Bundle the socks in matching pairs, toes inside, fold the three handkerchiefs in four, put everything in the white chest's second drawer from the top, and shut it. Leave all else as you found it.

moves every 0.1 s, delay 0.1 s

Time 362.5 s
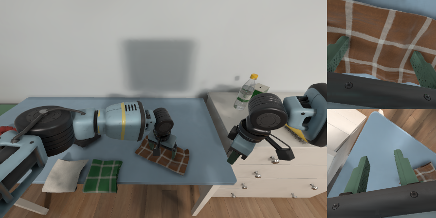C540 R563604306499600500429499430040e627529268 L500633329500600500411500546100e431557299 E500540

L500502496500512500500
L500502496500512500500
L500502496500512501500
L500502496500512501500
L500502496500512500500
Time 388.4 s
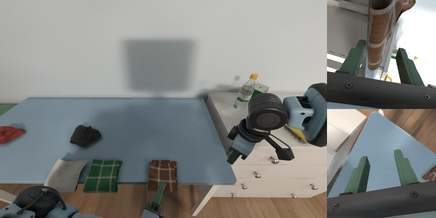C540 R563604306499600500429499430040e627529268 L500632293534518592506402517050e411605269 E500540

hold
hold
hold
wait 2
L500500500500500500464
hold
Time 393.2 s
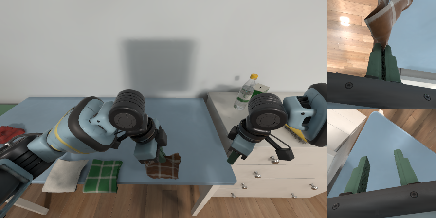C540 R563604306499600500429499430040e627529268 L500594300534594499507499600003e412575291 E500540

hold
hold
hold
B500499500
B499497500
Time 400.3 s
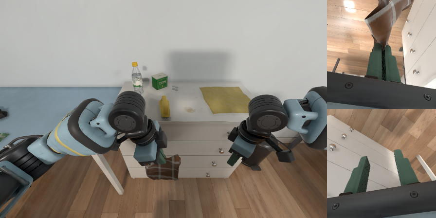C540 R563604305499600499429499430040e628534267 L500595299534594498507499600003e412576290 E500540

R500526500e504541502 L501525499e502528502
R500524500e503537502 L501524500e502526502
R500521500e502532502 L500521500e501524503
R499521500e502531502 L499520500e501524503
R500521500e502532501 L500521500e502525502
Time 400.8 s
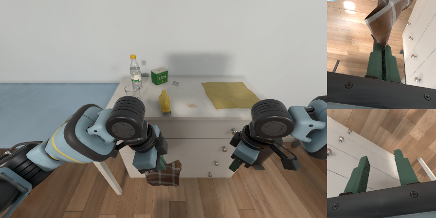C540 R563605300499600499429499430040e630542264 L500595295534594498507499600003e413578287 E500540

R500521500e502530501 L500521501e501523502
R500521500e501530501 L500521500e501523502
R500521500e501529501 L500521500e501523502
R500520501e501528501 L500520500e501522502
R500520500e501527501 L500520500e501521502
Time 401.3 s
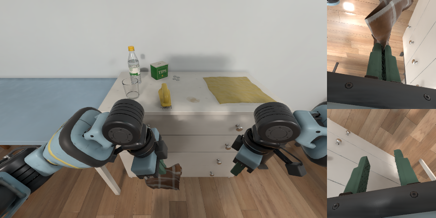C540 R563604297499600499429499430040e631547261 L500595291534594498507499600003e414579285 E500540

R500519500e501526501 L500519500e501521503
R500521500e501528501 L500521500e501523502
R500520501e501528502 L500520500e501523502
R500520501e501527502 L500520500e501522503
R500521500e501529502 L500520500e501522504
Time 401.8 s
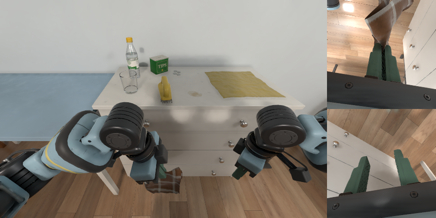C540 R563604294499600499429499430040e631551259 L500595289534594498507500600003e414580283 E500540

R499522500e501531501 L500522500e501524503
R499521500e500530501 L500521501e501523503
R500519500e501528501 L500519500e501522504
R500519500e501530502 L500518500e502522505
R500516500e500530502 L500516500e503521506
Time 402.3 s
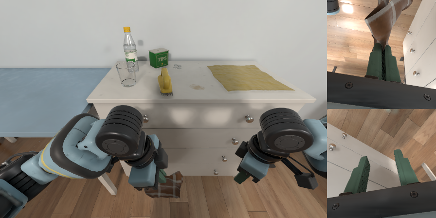C540 R563604291499600499429499430040e631555256 L500594285534594498507499600003e415581281 E500540

R500512500e500527502 L500512500e503518507
R500507500501500500500e500520501 L500507500e502510505
R500502500e499511500
L500500499501500500500
hold
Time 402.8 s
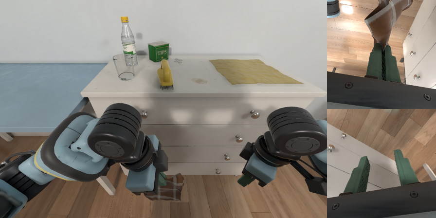C540 R563600288500600500429500430040e631558254 L500590283534594498507499600003e416579281 E500540

hold
hold
hold
hold
hold
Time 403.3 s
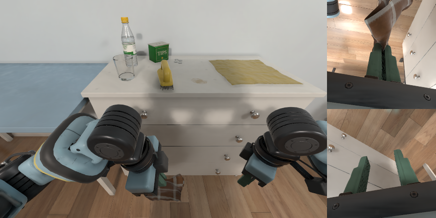C540 R563601288500600500429500430040e631558255 L500591282534594499507498600003e415579281 E500540

hold
hold
R507506510505504503504 L492495505498494500500e489492501
R514512519511509505507 L483490509497487499500e477483501
R518514523513511506500 L479487510497484499500e471478499
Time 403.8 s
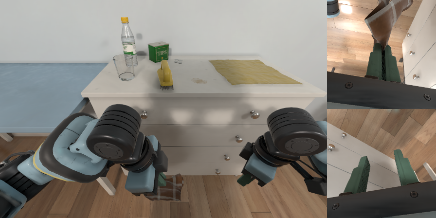C540 R564601290498600503427500431042e632558253 L499590283534594499504499600003e414578281 E500540

R517513523514511506504 L479487510497485499500e473479498
R517513523514511505500 L480487511497485499500e476484496
R517514523513511505504 L480488511498484499500
R518513523513511506500 L479487510498484499500
R518513523514511506504 L479488510497484499500
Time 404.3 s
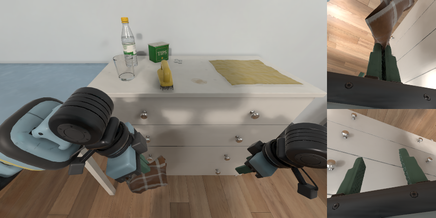C540 R573609302491596528415508448055e639558240 L488583289536593505475504597003e401569280 E500540

R518512522514511506500 L480488511497484499500
R518512522514511506504 L480488511497485499500
R518512523514511505500 L479487511498485499500
R518512522513510505504 L479488510498484499500
R519512522513510506500 L479488510498484499500
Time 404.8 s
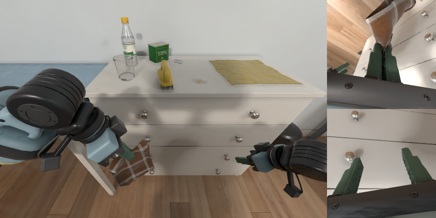C540 R583616314491584553405509469063e642558231 L477576295535593511448509585003e392565276 E500540

R519512522514511506504 L479487511497484499500e483487492
R519511522514511506500 L479487511497484499500e483485492
R518511522513511506504 L479488510498485499500
R519511522513511505500 L479488510498485499500
R518511520513510505500 L481488510498485499500
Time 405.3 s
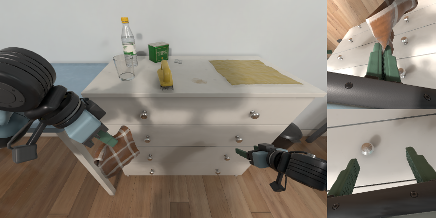C540 R593622326495567574401504490075e642562228 L465569300533593517426514566003e384559272 E500540

R512507512508507503500 L488493506498490499500
L496498502
L499500501500500500500
L500500500
hold
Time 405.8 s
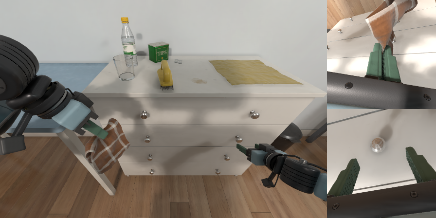C540 R599625332500558582400500500075e640566228 L460566303532593520418516554003e381557270 E500540

hold
hold
hold
hold
hold
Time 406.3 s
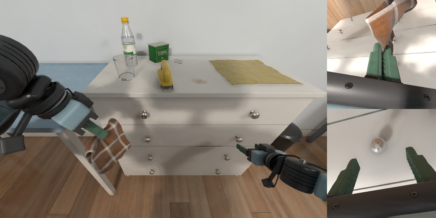C540 R599625332500558581400500500075e640566228 L460566303532593520418516555003e381557270 E500540

hold
hold
hold
hold
hold
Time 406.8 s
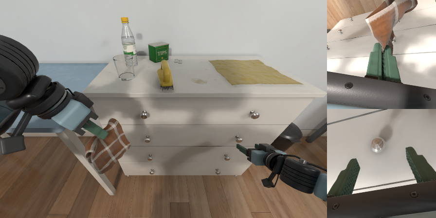C540 R599625332500558581400500500075e640566228 L460566303532593520418516555003e381557270 E500540

hold
hold
hold
hold
hold
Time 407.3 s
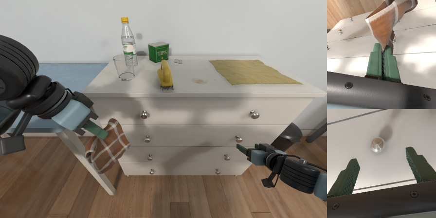C540 R599625332500558581400500500075e640566228 L460566303532593520418516555003e381557270 E500540

hold
R502507511501500500495
R503514523501500500490e492512515
R503517528
R503515526500500500495
R502513519
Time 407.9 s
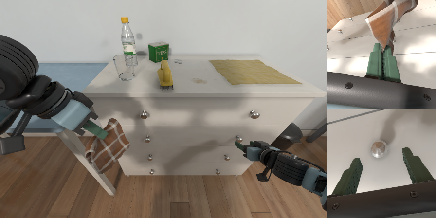C540 R600629339500557582400500500065e637570233 L460566303532593520418516555003e381557270 E500540

R501510515500500500495
R500508512
R500507510
R500505507
hold
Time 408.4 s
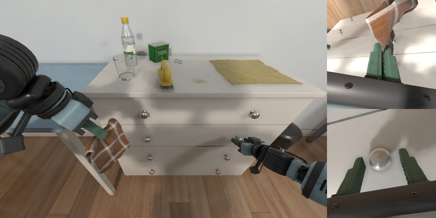C540 R600635348500557582400500500055e633576239 L460566303532593520418516555003e381557270 E500540

hold
hold
R500499500500500500460
R500500500500500500460
R500500500500500500460
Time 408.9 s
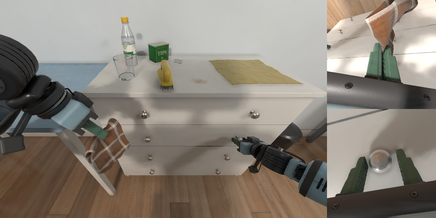C540 R600635348500557582400500500040e633576240 L460566303532593520418516555003e381557270 E500540

R498500499500499500466
hold
hold
L500500500
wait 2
R498500498
R498500496
R498500493
R498500492
R498500488
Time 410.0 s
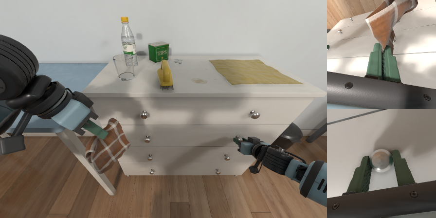C540 R601635348500557582400500501034e633576239 L460566303532593520418516555003e381557270 E500540

R498500481500499500500
R498500476
R498501476
R499501479
R499501482
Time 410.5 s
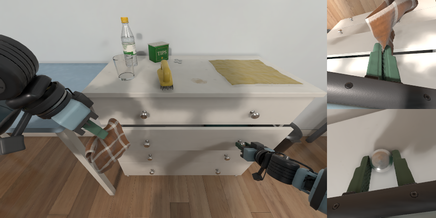C540 R601635340500557582400500501034e636575233 L460566303532593520418516555003e381557270 E500540

R499501482
R499501481
R499501480
R499501481
R500501481
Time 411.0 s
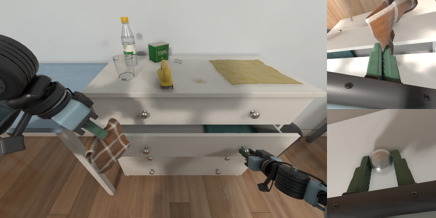C540 R601635331501556583400500501034e639572227 L460566303532593520418516555003e381557270 E500540

R500501481
R500501481
R500501481
R500501482
R500501482
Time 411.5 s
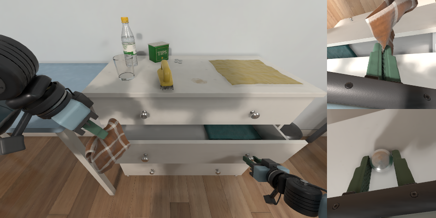C540 R600635321500556583400500501034e641568222 L460566303532593520418516555003e381557270 E500540

R500501481
R500501481
R500501481
R501501482
R501501486
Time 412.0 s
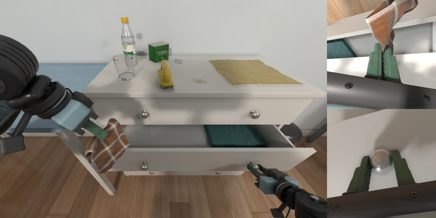C540 R600635312500556583400500500034e643564217 L460566303532593520418516555003e381557270 E500540

R501501493
hold
hold
R501501496
R501501489
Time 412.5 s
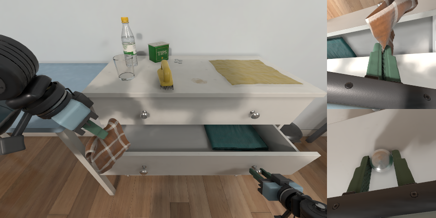C540 R600635308500556583400500500034e644562216 L460566303532593520418516555003e382557270 E500540

R501501483
R501501481
R501501482
R501501483
R501501483
